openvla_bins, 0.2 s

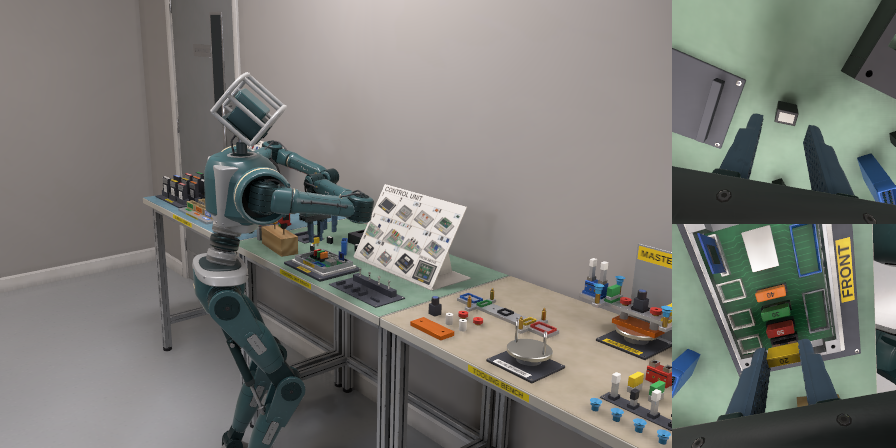R -74 52 2598, 1 96 27, -80 17 -57, 28. L -26 16 2846, 0 96 28, 74 19 -64, 39. Base. Camera 880, 0 -96 -28

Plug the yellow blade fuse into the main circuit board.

125 138 138 128 128 128 41 128 128 128 128 128 128 91 128 128 128
